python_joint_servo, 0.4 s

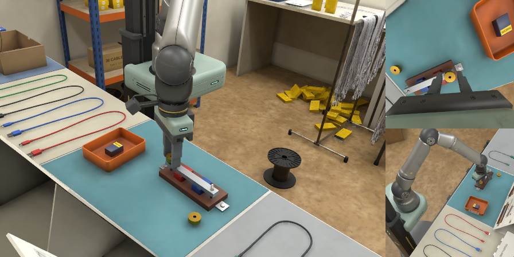R joints 26 35 -21 106 18 43 -127, 413 -339 855, 0 0 -100, -94 33 0, 36. Torso joints 476. Base. Camera 896 -790 1337, -58 62 -52, 71 71 5
arm.servo_j([0.451, 0.605, -0.371, 1.848, 0.311, 0.748, -2.223])
arm.gripper.move(0.036)
torso.move(0.476)
base.move(0.000, 0.000, 0.000)

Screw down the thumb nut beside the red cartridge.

arm.servo_j([0.451, 0.606, -0.373, 1.843, 0.309, 0.756, -2.215])
arm.gripper.move(0.000)
